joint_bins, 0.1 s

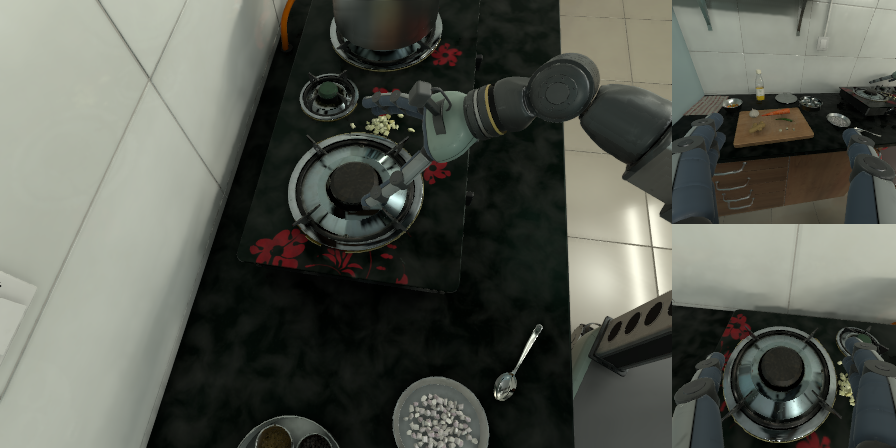R joints 95 95 30 33 -49 41, 99 -797 213, 35 -74 -58, -86 -49 11, 126, tips 0 -76 146, 12 74 146, -12 74 147. L joints 8 99 25 74 -85 11, 546 0 324, 25 -93 -25, -97 -26 0, 126, tips 0 75 145, 12 -74 147, -12 -74 147. Torso joints 703. Camera 397 -597 728, -31 -32 -90, -57 82 -9

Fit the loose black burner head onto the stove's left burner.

128 128 128 128 128 128 255 128 128 128 128 128 128 128 128 128 128 128 128 128 128 128 255 128 128 128 128 128 128 128 128 128 128
